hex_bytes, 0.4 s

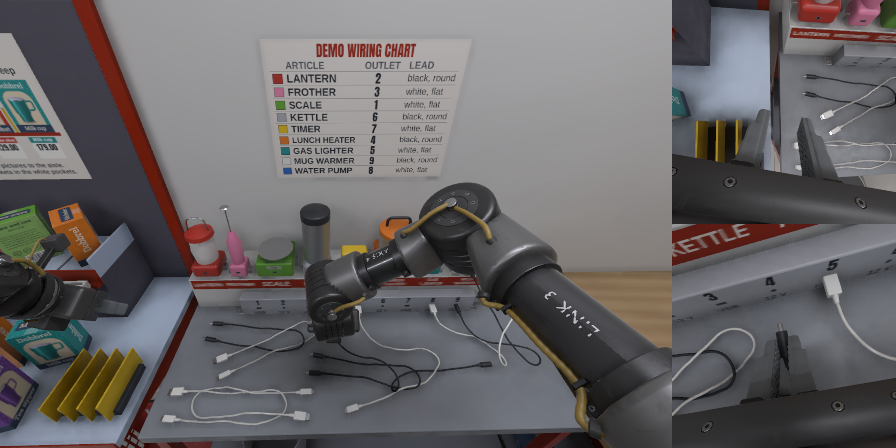R -4 624 435, 1 84 54, 100 -1 0, 10. L -429 447 345, 10 86 51, 98 0 -19, 30. Base. Head -3 36. Camera 694, 0 59 81, 100 0 0

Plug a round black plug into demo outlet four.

7CA7EE87E8158087E6FFF800800800800800800BB0800800800800800
